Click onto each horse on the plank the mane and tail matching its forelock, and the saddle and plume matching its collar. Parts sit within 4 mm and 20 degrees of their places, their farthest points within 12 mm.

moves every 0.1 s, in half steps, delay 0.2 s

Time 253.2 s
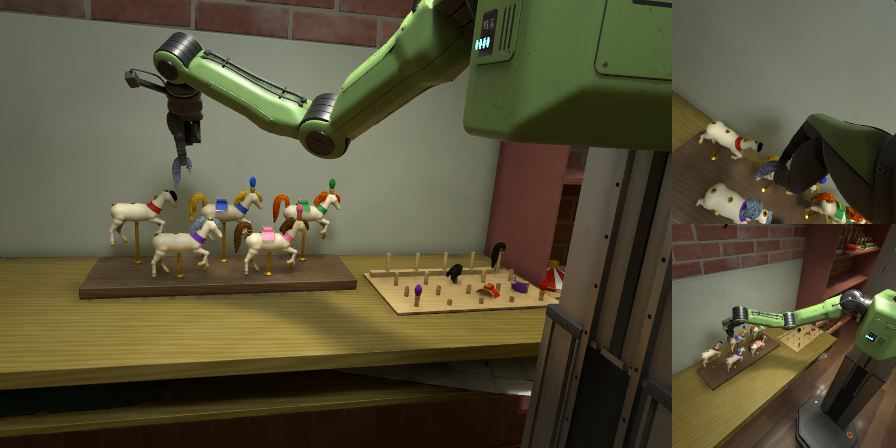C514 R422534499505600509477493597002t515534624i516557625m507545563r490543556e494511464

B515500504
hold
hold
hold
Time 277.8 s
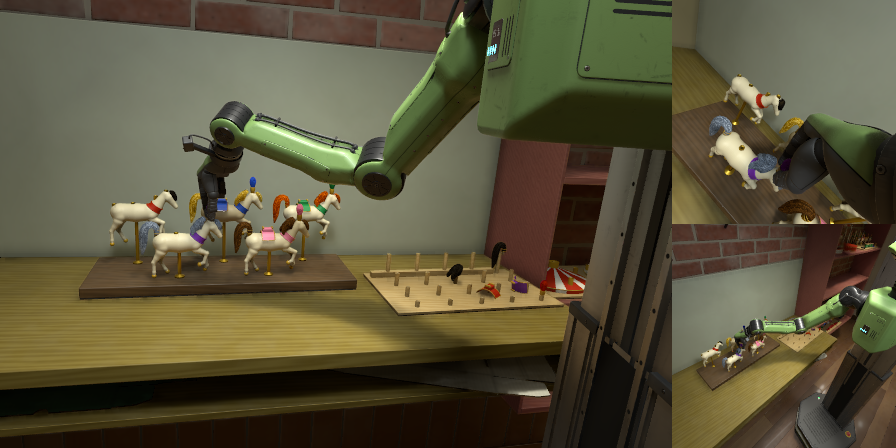C514 R436562498499600503452497588004t515533624i516558626m507545563r490543555e521528466

Rm500499507r500497507
Rr500499506
R500494500m500501504r500500504
R501464499503502500500m500501503r500500503
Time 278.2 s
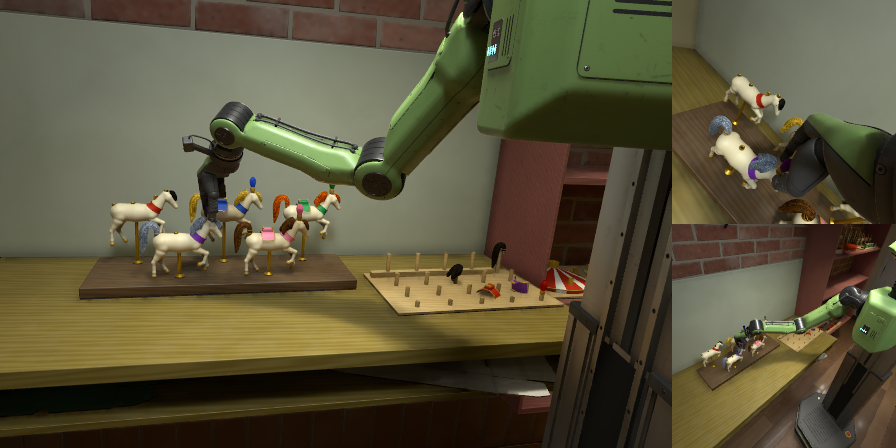C514 R436562498499600503452497588011t515528624i515565626m507543569r490540562e521528466

R503436500504502498500
R503446500m500500502
hold
R500498500500500500500m499500501
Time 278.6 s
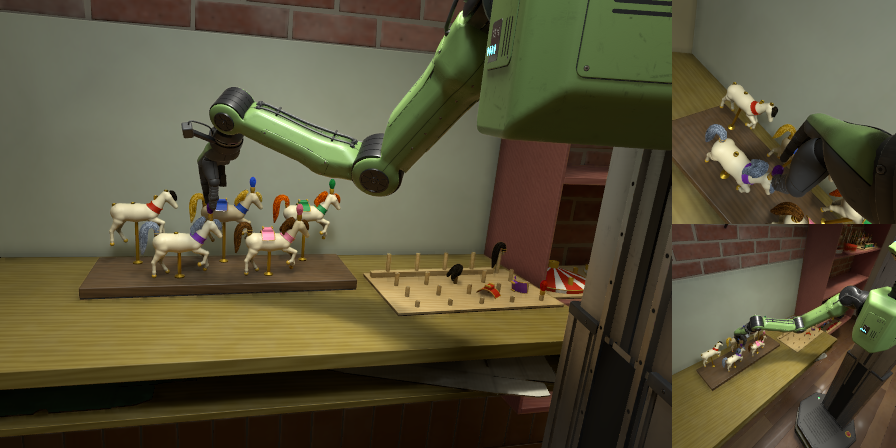C514 R436555498499600504453496588012t515528624i515566626m507544572r490540566e520527467

Rm499499501
R500500500t500504500i501494500
Rt500505500i501493500
Ri501493499
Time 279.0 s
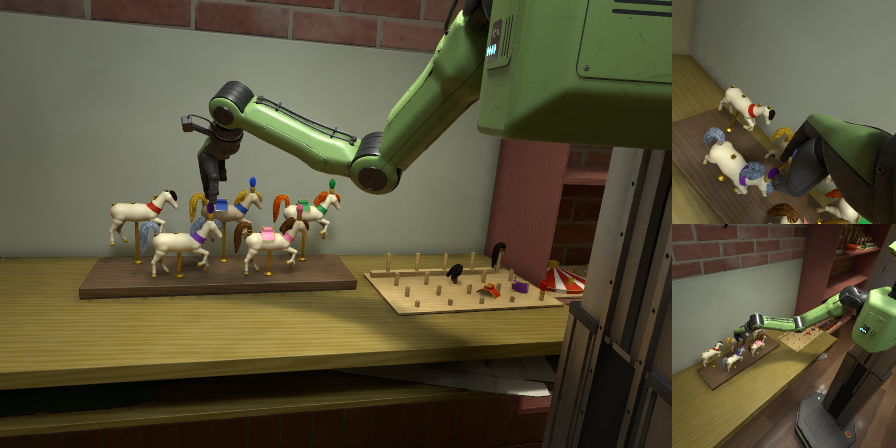C514 R436553498499600505453495588011t515528624i515565626m506544574r490540566e520526468

Rt500504500i501493499
Rt500504500i500494500
Rt500504500
Rt500504500i500495500
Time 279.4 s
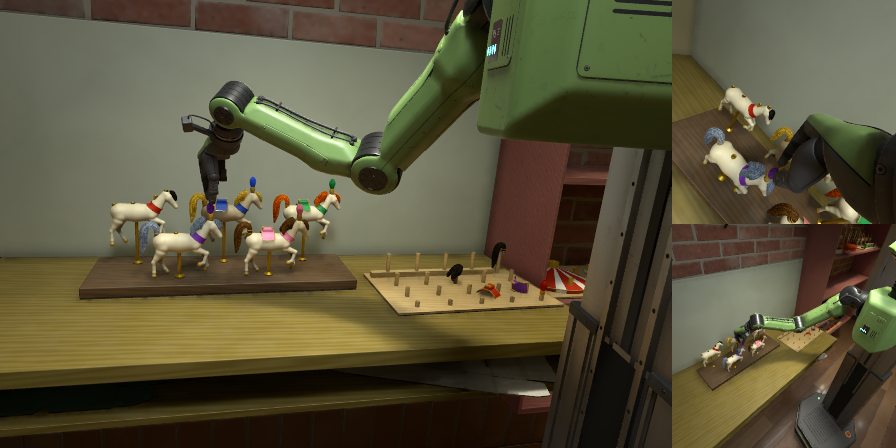C514 R436553498499600505453495588001t515534624i516556625m506543574r490540566e520526468

Rt500505500
R500502500t500505500
R501508501t500505500
R503516500t500505499i501496499
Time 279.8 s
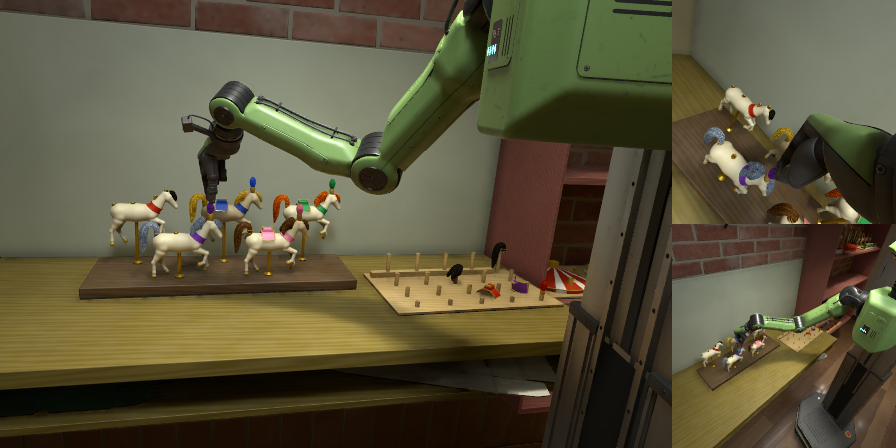C514 R436553498499600505453495588000t515538625i517551626m506543574r490540566e520526468

R503520503t500505498i501493498m501500497r500501498
R502528507t501508497i502490497r500500497
R502534510499500499500m500500497
R502540510m500500497r500500497
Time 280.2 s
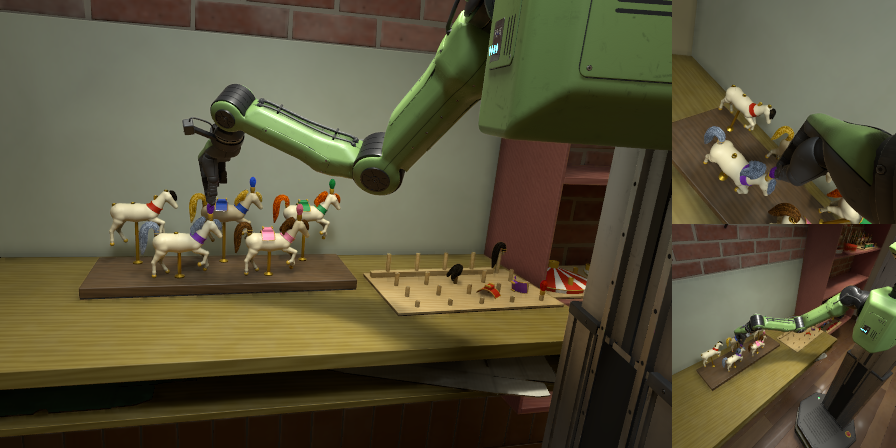C514 R436554498498600505453495588000t515539625i517551625m506543572r490540565e521527468

hold
R502538507
hold
hold
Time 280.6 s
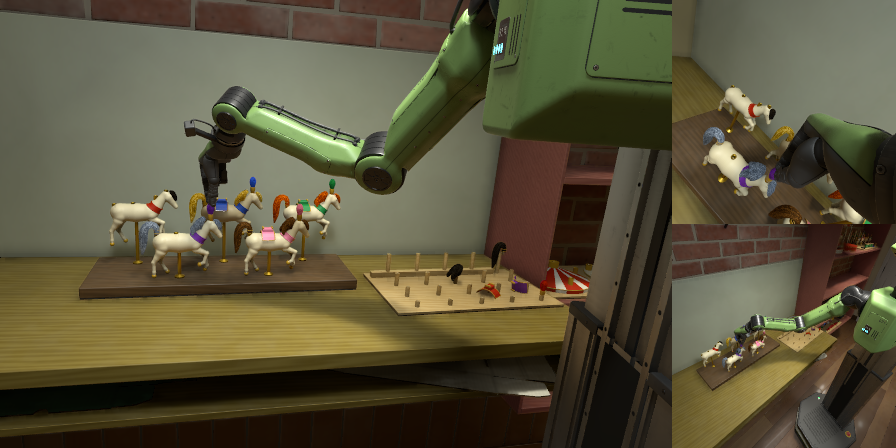C514 R436554499497600506453494588000t514537625i518547624m506543569r490540561e521527468

R504516501
R504496496
R503494497500500497500
Rt502511497i501493497r500501499
hold
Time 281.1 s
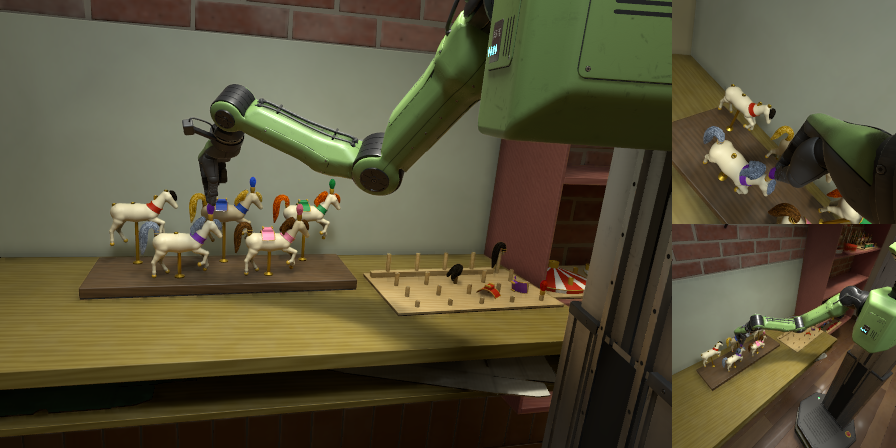C514 R436554499499600505453495588000t514538625i518547624m506543569r490540561e520527468

Rt502505499i499502501r500501500
Rt502505499m500500502r500499502
R499498501t502505499i499503501m500500503r500499503
R500484500t502497500i499509502r500499503
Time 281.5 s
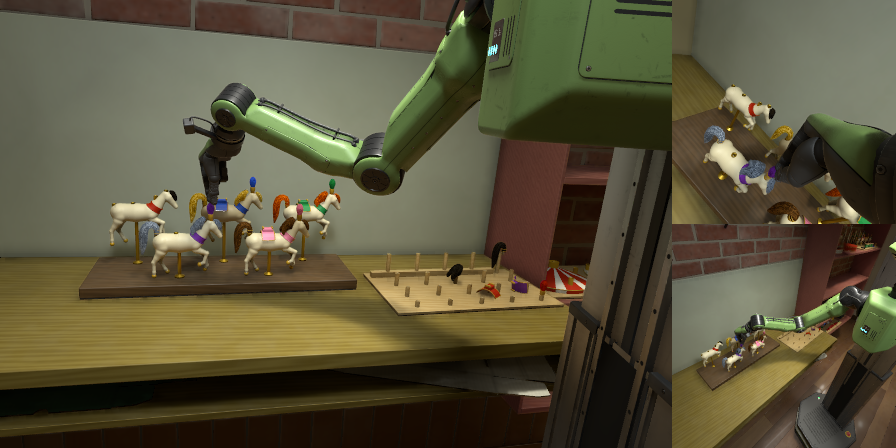C514 R437553498499600505453495588000t513538625i518548625m506543569r490541561e521527468

R500470497501502499500t502483500i498523502m500500503r500500503
R499466499t501474500i498530501m500500503r500500503
R500472500t500477499i499524499
R500482500t500486499i500515498
